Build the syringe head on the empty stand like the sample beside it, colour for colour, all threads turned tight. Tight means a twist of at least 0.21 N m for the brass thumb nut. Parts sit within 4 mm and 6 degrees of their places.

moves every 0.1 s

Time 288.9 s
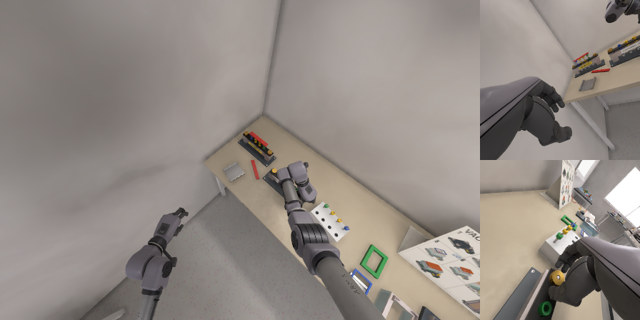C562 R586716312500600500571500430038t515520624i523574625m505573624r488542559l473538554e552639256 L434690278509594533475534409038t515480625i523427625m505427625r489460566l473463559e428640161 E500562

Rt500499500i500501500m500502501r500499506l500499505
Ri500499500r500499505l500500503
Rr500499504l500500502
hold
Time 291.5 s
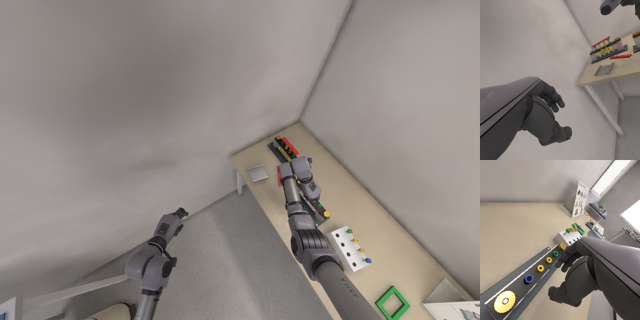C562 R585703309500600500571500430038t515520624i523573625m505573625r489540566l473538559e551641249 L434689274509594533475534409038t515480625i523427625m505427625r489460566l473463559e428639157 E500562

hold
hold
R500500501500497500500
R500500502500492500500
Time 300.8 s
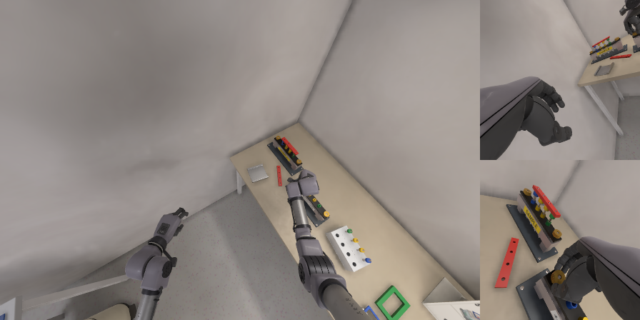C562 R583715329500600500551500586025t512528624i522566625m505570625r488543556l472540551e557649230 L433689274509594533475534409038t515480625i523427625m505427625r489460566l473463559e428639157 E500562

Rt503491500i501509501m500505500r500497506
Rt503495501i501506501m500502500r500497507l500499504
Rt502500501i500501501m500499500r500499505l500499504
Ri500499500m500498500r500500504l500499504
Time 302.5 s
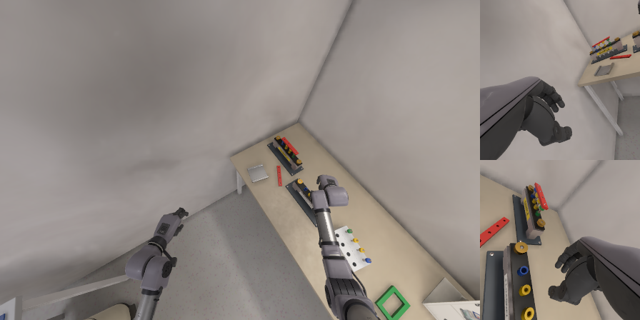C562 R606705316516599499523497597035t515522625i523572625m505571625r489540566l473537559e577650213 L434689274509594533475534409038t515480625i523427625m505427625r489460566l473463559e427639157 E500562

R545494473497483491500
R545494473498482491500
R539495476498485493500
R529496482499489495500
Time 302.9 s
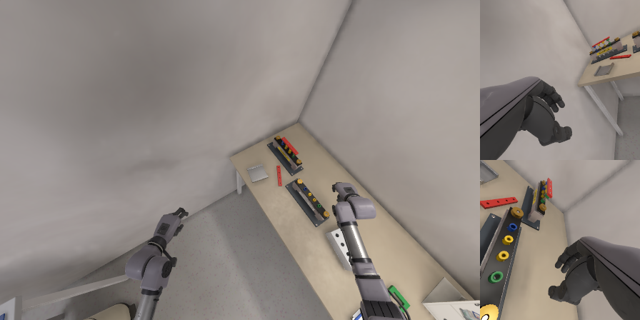C562 R624702305528596501499500600035t515522625i523572625m505571625r489540566l473537559e595643202 L434689274509594533475534409038t515480625i523427625m505427625r489460566l473463559e427639157 E500562

R517498490499493497500
R507500495
R501500499500500500500
R500500500
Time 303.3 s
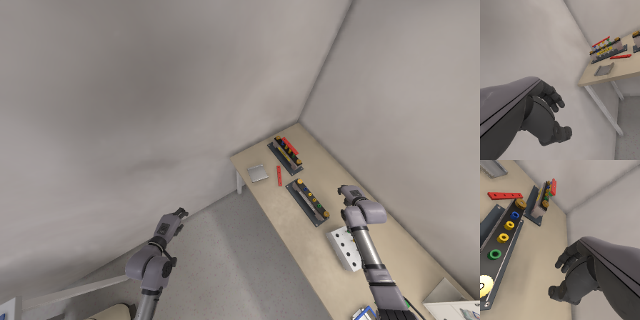C562 R629701302531595502492500600035t515522625i523572625m505571625r489540566l473537559e600640199 L433689274509594533475534409038t515480625i523427625m505427625r489460566l473463559e428639157 E500562

hold
B500502495
B499509482
B498519464
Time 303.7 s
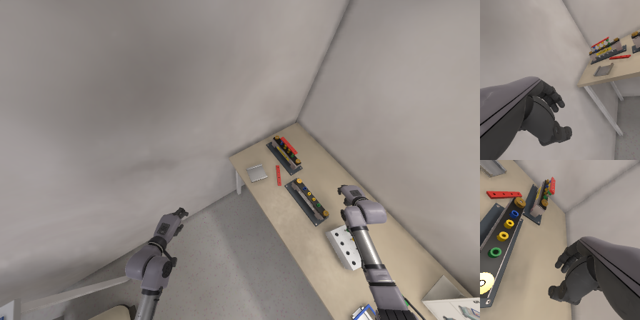C562 R630701301531595502494500600035t515522625i523572625m505571625r489540566l473537559e599640198 L434689275509594533475534410038t515480625i523427625m505427625r489460566l473463559e427639158 E500562

B497528448
B497533438
B497533437
B498529445
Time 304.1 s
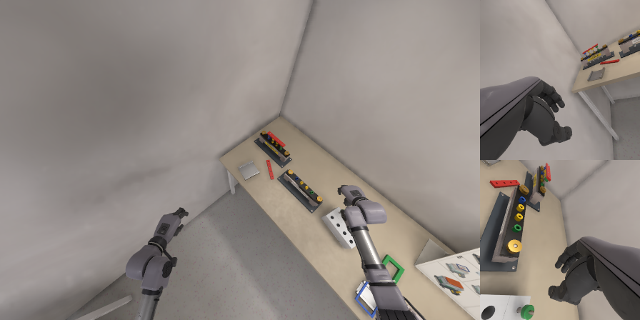C562 R632703300530595501495500600035t515522625i523572625m505571625r489540566l473537559e601641198 L436690276509594533474534410038t515480625i523427625m505427625r489460566l473463559e428640159 E500562

B498521460
B499511480
hold
hold
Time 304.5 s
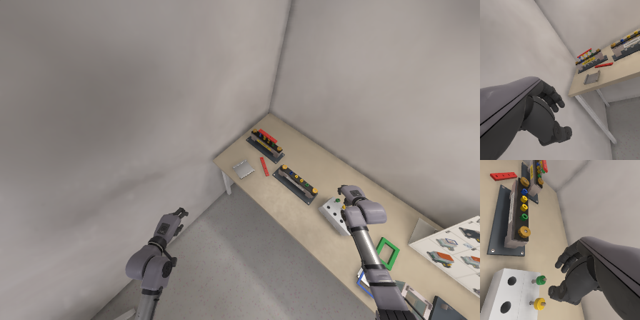C562 R626700302531595502492500600035t515522625i523572625m505571625r489540566l473537559e598638200 L431687274509594533476534409038t515480625i523427625m505427625r489460566l473463559e426637157 E500562

hold
hold
hold
hold
R498500499
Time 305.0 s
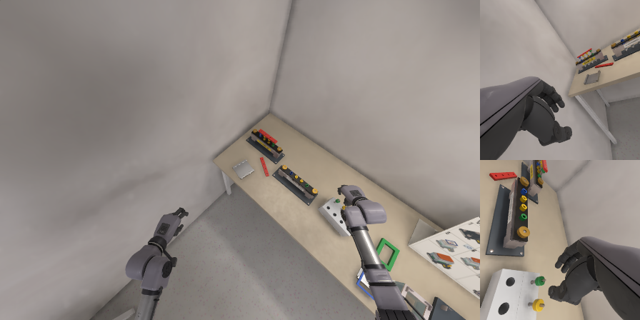C562 R626700302531595502492500600035t515522625i523572625m505571625r489540566l473537559e598638200 L431687274509594533476534409038t515480625i523427625m505427625r489460566l473463559e425637157 E500562

R497500498
hold
hold
hold
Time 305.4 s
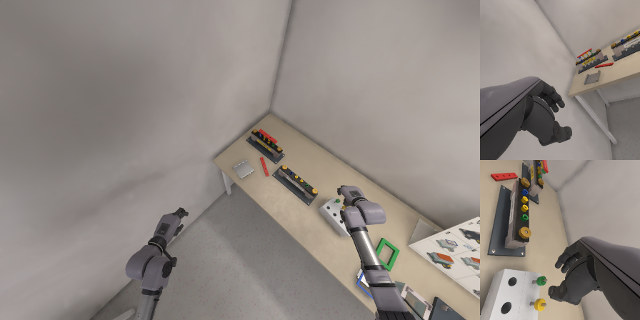C562 R626700302531595502492500600035t515522625i523572625m505571625r489540566l473537559e597638199 L431687274509594533476534409038t515480625i523427625m505427625r489460566l473463559e425637157 E500562

R499504500t500502500i500498500m500499500
R499510500t500505499m500498500
R500518500t500502500i500499500m500499500
R501524500
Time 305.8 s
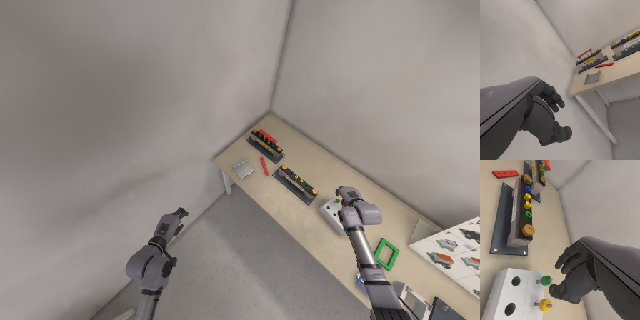C562 R626705302531595502492500600030t515525624i523570625m505570625r489540566l473537559e595640200 L431687274509594533476534409038t515480625i523427625m505427625r489460566l473463559e426637157 E500562

R502525500t500499500
R502522500
R503515500
R502508500
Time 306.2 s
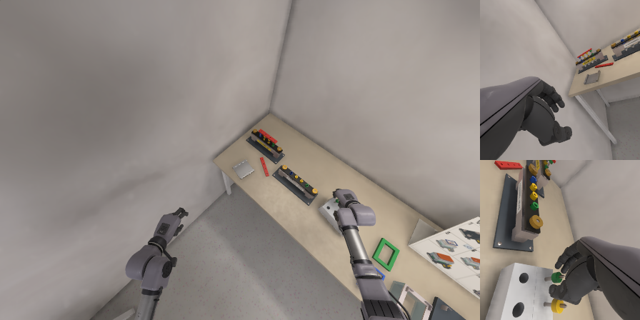C562 R626713302531595502492500600031t515524624i523570625m505570625r489540566l473537559e591642203 L431687274509594533476534409038t515480625i523427625m505427625r489460566l473463559e426637157 E500562

R501503500
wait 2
Rt500501500i500498500m500498500
Rt500505500i500495500m500495500
R500500500m500495500
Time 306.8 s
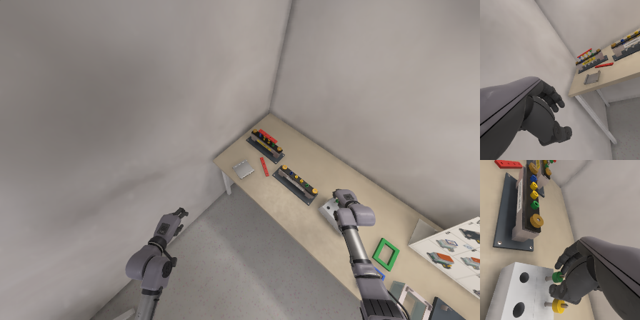C562 R627713302531595502492500600028t515525624i522568625m505568625r489540566l473537559e591642204 L431687274509594533476534409038t515480625i523427625m505427625r489460566l473463559e426637157 E500562

Rt500504500i500495500m500495500
Rt500504500i500495500m500495500
Rt500504500i500495500m500495500
Rt500504500i499495500m500495500
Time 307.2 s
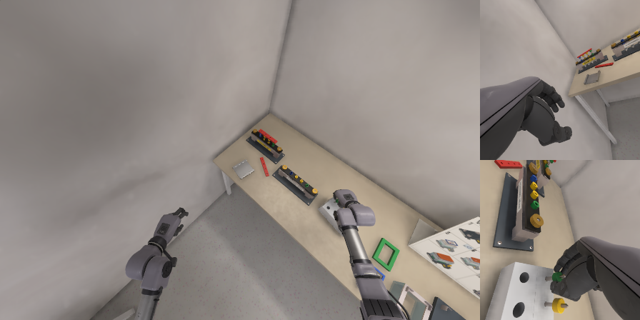C562 R627713302531595502492500600016t515531624i522562626m505561625r489540566l473537559e591642204 L431687274509594533476534409038t515480625i523427625m505427625r489460566l473463559e425637157 E500562

Rt500499500i499494500m500495500
Rt501505499i500497499m500498499
R500500500500499500500t501514496i500495498m500495497r500501498l500501498
Rt502523492i499492496m500493495r500500497l500500497
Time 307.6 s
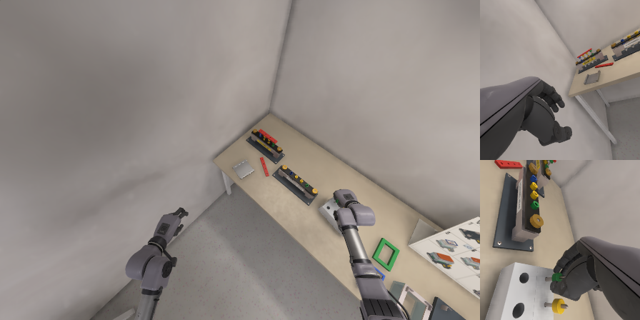C562 R627713302531595502492500600014t515531624i522560626m505559625r489540565l473537559e591642204 L431687274509594533476534409038t515480625i523427625m505427625r489460566l473463559e426637157 E500562

R500500500t502522492i499490496m500491495r500500497
Ri499488496m500489496r500500497l500500498
R500498500m500489496r500500497l500500498
R500494500r500500497l500500498
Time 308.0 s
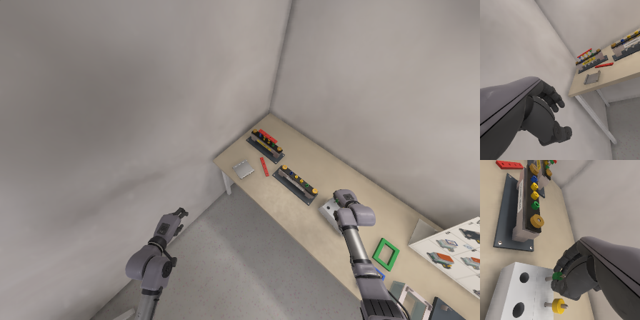C562 R626713302531595502492500600012t515533624i522560625m505560625r489540561l473538556e591642204 L431687274509594533476534409038t515480625i523427625m505427625r489460566l473463559e425637157 E500562

R500485500r500501497l500500498
R500476500
R500466500r500501497l500501498
R501463500
